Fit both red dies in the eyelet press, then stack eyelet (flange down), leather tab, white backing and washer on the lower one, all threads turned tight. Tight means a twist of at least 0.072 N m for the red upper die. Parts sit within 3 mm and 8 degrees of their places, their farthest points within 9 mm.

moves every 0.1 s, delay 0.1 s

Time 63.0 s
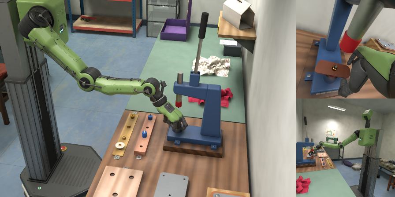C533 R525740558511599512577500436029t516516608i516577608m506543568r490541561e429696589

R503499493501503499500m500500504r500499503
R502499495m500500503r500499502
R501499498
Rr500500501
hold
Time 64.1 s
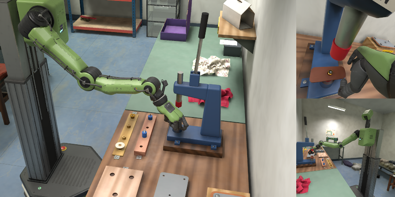C533 R525737556514598514572500430031t516515607i516579608m506543574r490540566e430694587

R485490501503507497500
R475494501503508497500
R465499501503510497500
R455502500503511497500
R450503499502512497500
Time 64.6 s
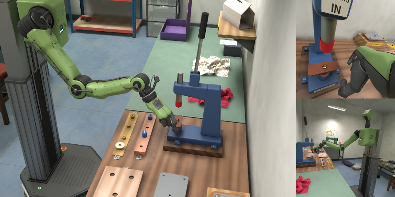C533 R513733556522596516560499420031t516515607i516579608m506543574r490540566e420704586

R448506498502513497500
R448509496502513498500
R448511494502512498500
R449512494501512498500
R448513494501512499500
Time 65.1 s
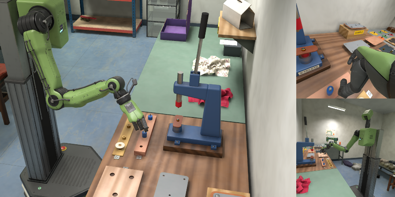C533 R486737554531594513541499409031t516515607i516579608m506543574r490540566e394717581

R450514494501511499500
R455520494501509499500
R462526495501505499500
R473529496
R483529498500498500500
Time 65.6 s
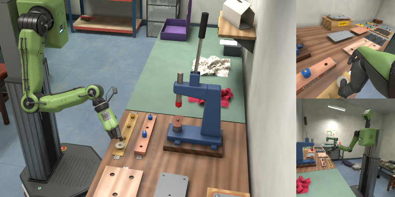C533 R463747551535593509526500404031t516515607i516579608m506543574r490540566e368718575

R490523499
R494516499500498500500
R497508499
hold
hold
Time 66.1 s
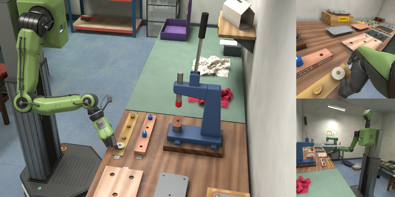C533 R458756550535593510529500404031t516515607i516579608m506543574r490540566e360717575

R501499501
R501500501t500501500i500499500
R505503502500498500500t500503499i500497499m500500499r500500499
R509506503500497500500t500501500i500499500m500501500r500500501
R510510503500496500500t500503499i500497499m500500499r500500499
R509512503500496500500t501500500i500500501m500500501r500500501
R506511502500497500500
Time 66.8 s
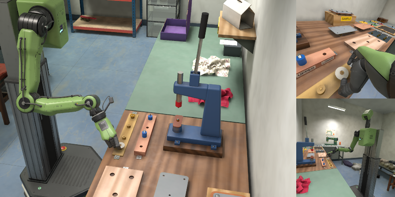C533 R461758551534593512533500405028t516517607i516577607m506544574r490540566e362719577

R503507501500498500500t500499500i500501500
R501504501
hold
R500500500
hold
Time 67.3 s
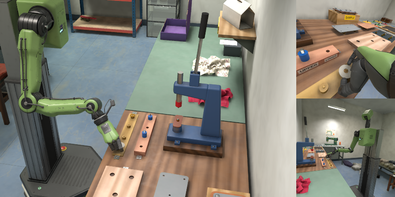C533 R463762551534593513536500407028t516517606i516577607m506543575r490540566e364720578

Rt501504500i501496500
Rt501505500
Ri501495500
Rt500503500i500495500
Rt500499500i500499500m500500499r500500499
Rt500500499i500499499m500500497r500500497
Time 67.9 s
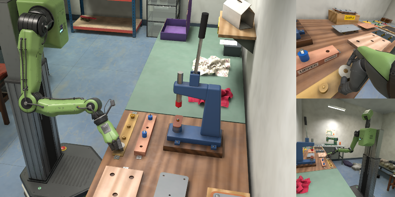C533 R463762551534593513536500407022t517521607i517572608m506543575r490540566e364720578

hold
Rt500502499i500497499m500500497r500500497
Rt500502500i500497500m500500497r500501497
Rm500500497
hold
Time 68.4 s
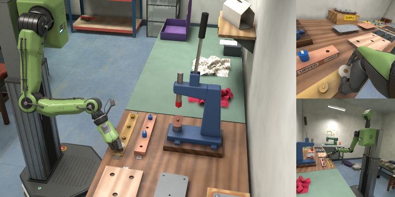C533 R463762551534593513536500407022t517521606i517572607m506544570r490541562e364720578

R500501500
R500500500
R500496500
R501489500500501500500
R503480501500503500500
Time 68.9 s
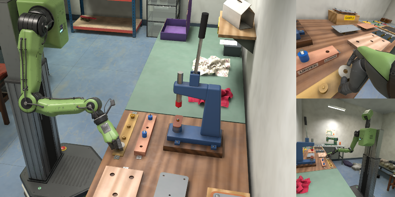C533 R463761551533593513535500406022t517521607i517572607m506543569r490541561e364720578

R506472502500504500500
R512465502500504500500
R520462503500503499500
R531467504500500498500
R541475505501497497500
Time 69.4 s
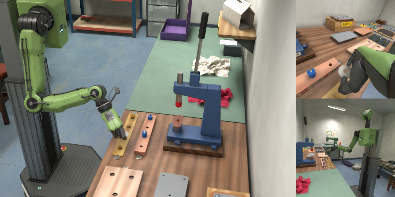C533 R470744552535593511530500405022t517521607i517572608m506543569r490541561e371719576

R548483505501495497500
R552488506501493497500
R552490506501493496500
R552490506501494496500
R549492507501494497500
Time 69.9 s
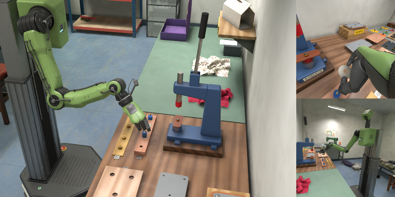C533 R495737555539591517540500408022t517521607i517572608m506543569r490541561e394717582

R546494509501493497500
R540497510500493498500
R534498509500494499500
R524499507500496499500
R515499505500497499500
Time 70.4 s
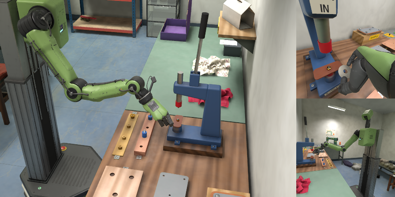C533 R517734560539589523550500414022t517521607i517572608m506543569r490541561e414710588

R507500503
hold
R500500500
hold
R500500501
R504501504500498501500
R509501507500497501500
